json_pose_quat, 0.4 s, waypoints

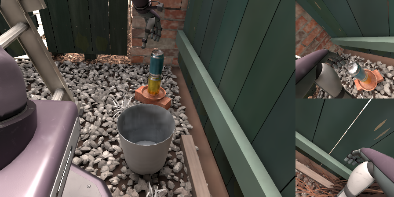R 456 -193 458, 0 0 -100, 100 0 0, 114, tips 15 -24 137, 21 109 141, 4 109 141, -13 110 136, -28 111 118. L 361 787 377, 0 -2 -100, -56 -83 1, 103, tips 15 17 140, 21 -101 141, 4 -101 140, -12 -102 136, -28 -104 121. Camera 276 -50 698, 9 80 -60, 100 -6 8
{"right": {"position": [0.456, -0.193, 0.458], "rotation": [0.001, 0.707, 0.707, -0.001], "gripper": 0.114, "thumb": [0.015, -0.024, 0.137], "index": [0.021, 0.109, 0.141], "middle": [0.004, 0.109, 0.141], "ring": [-0.013, 0.110, 0.136], "little": [-0.028, 0.111, 0.118]}, "left": {"position": [0.361, 0.787, 0.377], "rotation": [0.008, 0.957, -0.290, 0.004], "gripper": 0.103, "thumb": [0.015, 0.017, 0.140], "index": [0.021, -0.101, 0.141], "middle": [0.004, -0.101, 0.140], "ring": [-0.012, -0.102, 0.136], "little": [-0.028, -0.104, 0.121]}}

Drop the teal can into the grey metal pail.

{"right": {"position": [0.456, -0.193, 0.457], "rotation": [0.001, 0.708, 0.706, -0.001]}, "left": {"position": [0.411, 0.839, 0.359], "rotation": [0.001, 0.970, -0.244, -0.001], "thumb": [0.015, 0.018, 0.139]}}
